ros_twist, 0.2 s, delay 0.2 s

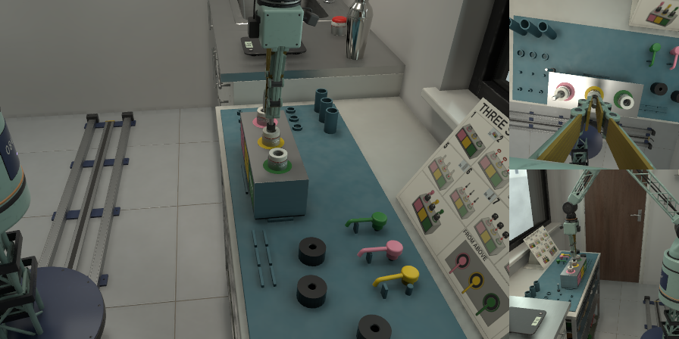R 752 -199 215, -3 2 -100, -20 -98 -1, 10. Base. Camera 413 -1088 716, 26 77 -58, 95 -31 0

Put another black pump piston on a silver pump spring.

twist: {linear: {x: 0.000, y: -0.001, z: -0.020}, angular: {x: 0.00, y: 0.00, z: 0.00}}
gripper: {position: 0.000}
cmd_vel: {linear: {x: 0.000, y: 0.000}, angular: {z: 0.00}}
